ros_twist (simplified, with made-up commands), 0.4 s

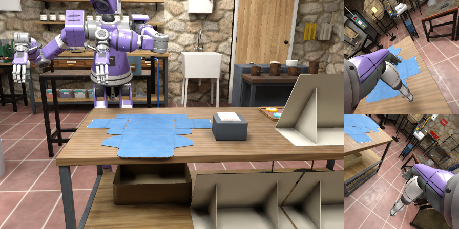R 308 -433 163, 0 0 -100, 100 0 0, 96, tips 15 -12 123, 21 106 124, 4 106 125, -13 107 122. L 481 -52 175, 0 0 -100, -100 0 0, 96, tips 15 12 123, 21 -106 124, 4 -106 125, -13 -107 122. Base. Camera 1871 1 416, -94 20 -29, 21 98 1

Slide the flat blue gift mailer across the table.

right_twist: {linear: {x: 0.000, y: 0.000, z: 0.000}, angular: {x: 0.00, y: 0.00, z: 0.00}}
right_gripper: {position: 0.096}
right_thumb: {thumb_x: 0.000, thumb_y: 0.000, thumb_z: 0.000}
right_index: {index_x: 0.000, index_y: 0.000, index_z: 0.000}
right_middle: {middle_x: 0.000, middle_y: 0.000, middle_z: 0.000}
right_ring: {ring_x: 0.000, ring_y: 0.000, ring_z: 0.000}
left_twist: {linear: {x: 0.000, y: 0.000, z: 0.000}, angular: {x: 0.00, y: 0.00, z: 0.00}}
left_gripper: {position: 0.096}
left_thumb: {thumb_x: 0.000, thumb_y: 0.000, thumb_z: 0.000}
left_index: {index_x: 0.000, index_y: 0.000, index_z: 0.000}
left_middle: {middle_x: 0.000, middle_y: 0.000, middle_z: 0.000}
left_ring: {ring_x: 0.000, ring_y: 0.000, ring_z: 0.000}
cmd_vel: {linear: {x: 0.022, y: 0.135}, angular: {z: -0.035}}
